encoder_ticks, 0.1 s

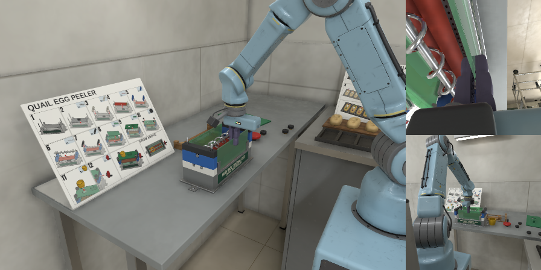R joints -26 26 -30 117 7 48 62, 494 18 116, 1 0 -100, -100 1 -1, 3. Torso joints 585. Base. Camera 109 755 474, 52 -77 -38, -83 -56 0
1751,2348,1705,3376,2125,2596,2749,3,585,0,0,2048

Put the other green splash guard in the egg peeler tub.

1751,2348,1705,3376,2124,2598,2749,0,585,0,0,2048
